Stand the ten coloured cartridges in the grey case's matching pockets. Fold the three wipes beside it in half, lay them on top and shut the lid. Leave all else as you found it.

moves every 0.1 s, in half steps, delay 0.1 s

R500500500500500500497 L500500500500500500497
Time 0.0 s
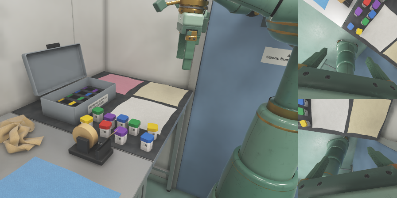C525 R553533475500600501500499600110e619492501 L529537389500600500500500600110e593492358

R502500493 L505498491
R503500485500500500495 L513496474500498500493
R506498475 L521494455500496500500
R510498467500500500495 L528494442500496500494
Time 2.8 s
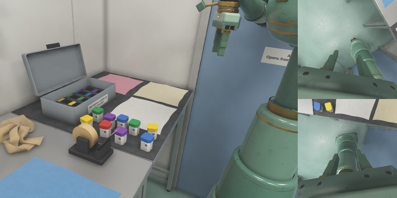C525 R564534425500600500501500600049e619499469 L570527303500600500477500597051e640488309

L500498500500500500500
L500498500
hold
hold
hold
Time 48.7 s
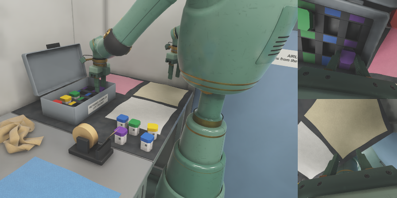C525 R542584500500600500572500570049e611549492 L449602484500600500537500593041e479531420

L505434491
L521446468
L537464443
L547484427
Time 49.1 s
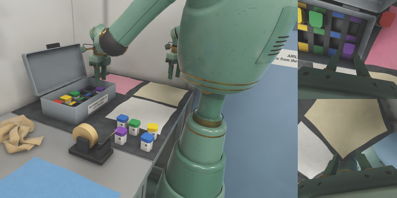C525 R542584500500600500572500570049e611549492 L451590481499600500537500593041e477531413

L550498425499500498503
L552504423
L552506423
L552506421
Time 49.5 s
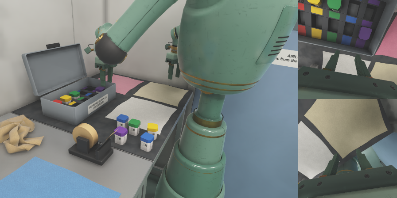C525 R542584500500600500572500570049e611549492 L462588466499600500537500593044e478532395

L552504421
L552504423
L552506423500500497500
L550504422
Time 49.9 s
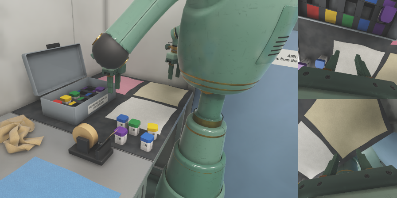C525 R542584500500600500572500570049e611549492 L473588449499600500537500593044e481529377

L550504422
L552504423
L552504423499500498503
L550504425e516456439
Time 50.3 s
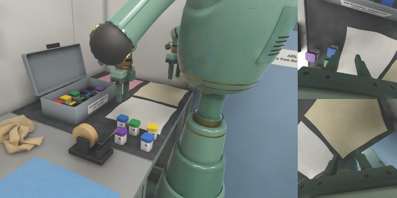C525 R542584500500600500572500570049e611549492 L484589432500600501537499593044e484521361

L548506426
L543516438
L533528451
L519534472
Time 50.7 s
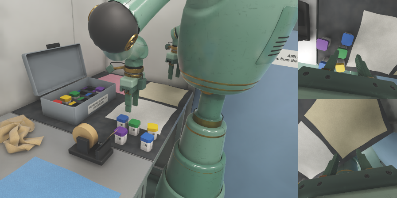C525 R542584500500600500572500570049e611550492 L494591417500600501537499593047e487512349

L508532488
L503520498
L502506499
hold
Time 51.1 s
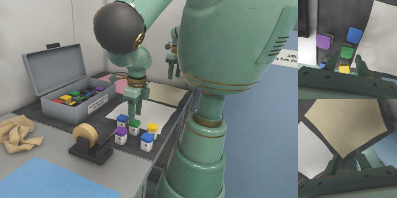C525 R542584500500600500572500570049e611550492 L497598413501600500537500593047e490512348

hold
L500506500
L499514498
L499524498
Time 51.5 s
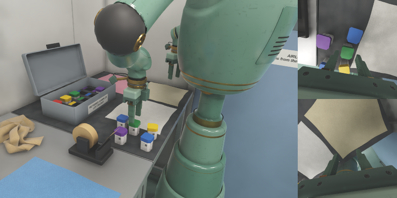C525 R542584500500600500572500570049e611550492 L497599413501600500537500593047e490513348

L500528500500500503500
L500524500
L500514500500500500500
L500506500
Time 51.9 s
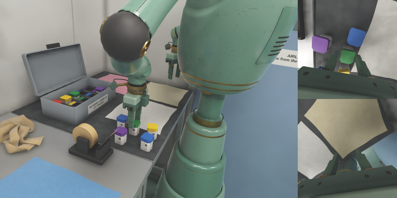C525 R542584500500600500572500570049e611550492 L497604413500600500537500593047e492516349

hold
hold
hold
L502500499500500500484
hold
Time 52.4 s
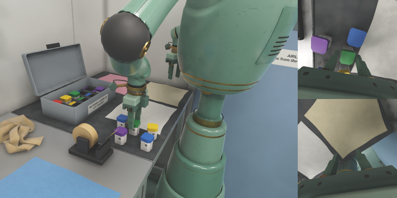C525 R542584500500600500572500570049e611550492 L496605413500600500537500593047e492516349

L500500500
hold
L500500500500500500494
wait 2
L500480500
L500460500
L500442500
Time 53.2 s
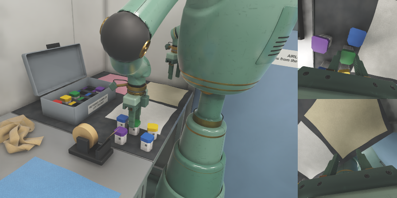C525 R542584500500600500572500570049e611550492 L497603413500600500537500593035e492515349

L497432502
L480438516
L459450535
L443466548
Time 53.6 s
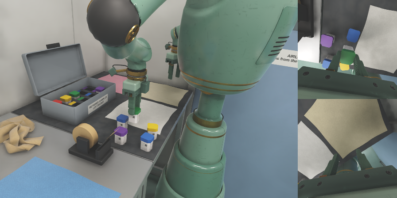C525 R542584500500600500572500570049e611550492 L495590414500600500537500593035e486508348

L434476552
L431482555
L432484556
L434484555
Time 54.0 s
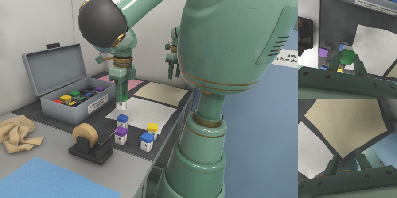C525 R542584500500600500572500570049e611550492 L481584425500600500537500593035e480512355

L434484555
L431488555
L431490555
L432494556e486528560
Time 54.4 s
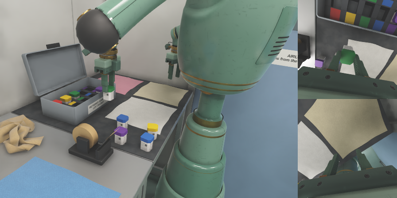C525 R542584500500600500572500570049e611550492 L468581435500600500537500593035e475517366

L432496556e490526564
L433498553e487520567
L433500553
L437510552
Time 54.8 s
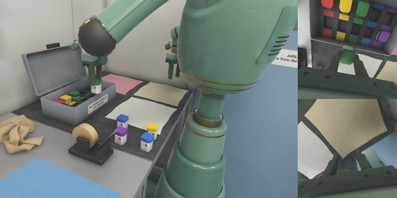C525 R542584500500600500572500570049e611549492 L451580449501600500537500593035e472522380

L442524546
L464544529
L487556510
L499550498
